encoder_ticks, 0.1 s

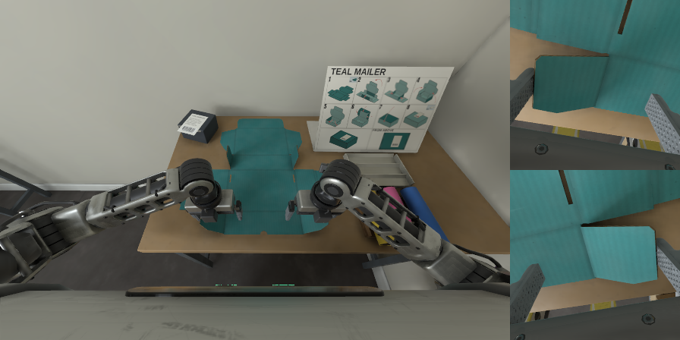R joints 10 35 -39 126 36 -106 53, 287 -158 43, 0 4 -100, 0 -100 -4, 110. L joints 32 36 -66 123 46 -98 73, 288 104 43, -1 -4 -100, 1 -100 4, 110. Torso joints 471. Base. Head 0 55. Camera 112 0 533, 57 0 -82, 0 -100 0
2163,2442,1599,3486,2460,842,2654,110,2413,2455,1299,3444,2568,933,2880,110,471,0,0,2048,2047,2674

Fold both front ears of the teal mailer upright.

2205,2453,1567,3502,2496,836,2697,110,2427,2440,1308,3456,2584,911,2893,110,473,0,0,2048,2047,2674
